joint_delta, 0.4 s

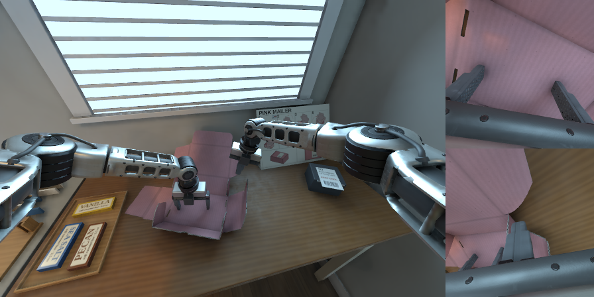R joints 86 9 -107 52 -73 65 -134, 569 -33 106, 2 20 -98, -12 -97 -20, 0. L joints 82 29 -115 87 83 -61 67, 454 142 15, 1 0 -100, 8 -100 0, 103. Torso joints 438. Base. Camera 125 6 546, 80 5 -59, 6 -100 0

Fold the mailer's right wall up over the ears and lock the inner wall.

R501500500498500501500500 L499448490487504499541501 T498
